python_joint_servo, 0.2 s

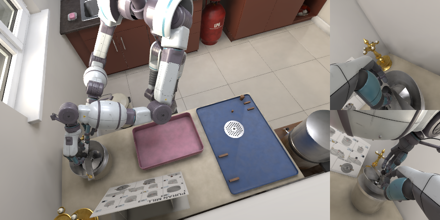R joints 41 25 -42 120 1 -65 38, 675 11 160, 40 13 -91, 87 26 42, 0, tips 45 96 117, 40 136 149, 8 50 80. L joints 63 13 -37 94 2 -106 60, 803 79 212, 1 1 -100, -86 -52 -1, 34, tips 21 -31 153, 30 -85 155, 6 -86 155. Torso joints 514. Base. Camera 752 675 1113, -37 -35 -86, -56 83 -9
right.servo_j([0.711, 0.437, -0.735, 2.092, 0.016, -1.134, 0.661])
right.gripper.move(0.000)
right.move_thumb(0.045, 0.096, 0.117)
right.move_index(0.040, 0.136, 0.149)
right.move_middle(0.008, 0.050, 0.080)
left.servo_j([1.094, 0.219, -0.644, 1.643, 0.029, -1.857, 1.042])
left.gripper.move(0.034)
left.move_thumb(0.021, -0.031, 0.153)
left.move_index(0.030, -0.085, 0.155)
left.move_middle(0.006, -0.086, 0.155)
torso.move(0.514)
base.move(0.000, 0.000, 0.000)

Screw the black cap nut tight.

right.servo_j([0.712, 0.436, -0.736, 2.092, 0.015, -1.135, 0.660])
left.servo_j([1.083, 0.227, -0.643, 1.648, 0.028, -1.849, 1.041])
left.gripper.move(0.024)
left.move_thumb(0.021, -0.037, 0.153)
left.move_index(0.030, -0.079, 0.155)
left.move_middle(0.006, -0.081, 0.155)
